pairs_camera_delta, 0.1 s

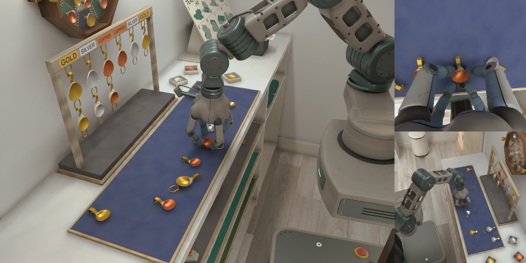R 34 18 1010, -2 75 66, 92 -24 30, 38, tips 0 -28 158, 30 0 157, 0 29 158, -28 0 158. Base. Camera 631, -2 -82 -57

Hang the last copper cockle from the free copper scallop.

position x=+0 y=+3 z=+2 rotation rx=+0.0 ry=+0.0 rz=+0.1 grip=-7 thumb thumb_x=+0 thumb_y=+2 thumb_z=+0 index index_x=-4 index_y=+0 index_z=+0 middle middle_x=+0 middle_y=-4 middle_z=+0 ring ring_x=+2 ring_y=+0 ring_z=+0
